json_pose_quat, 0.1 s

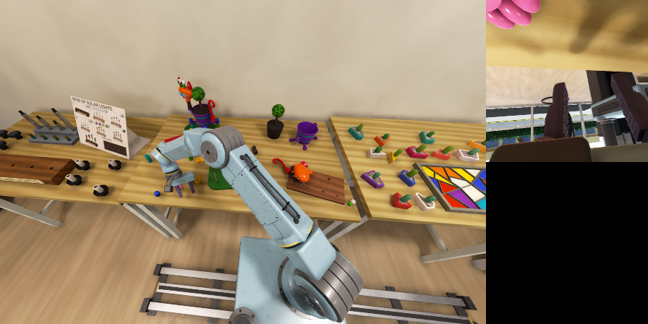R 329 494 47, -43 -23 -87, 47 -88 0, 43. Base. Camera 16 192 693, 63 6 -78, 10 -100 0
{"arm": {"position": [0.329, 0.494, 0.047], "rotation": [0.062, 0.939, 0.233, -0.246], "gripper": 0.043}, "base": [0.000, 0.000, 0.000]}

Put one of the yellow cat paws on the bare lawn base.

{"arm": {"position": [0.335, 0.493, 0.050]}}
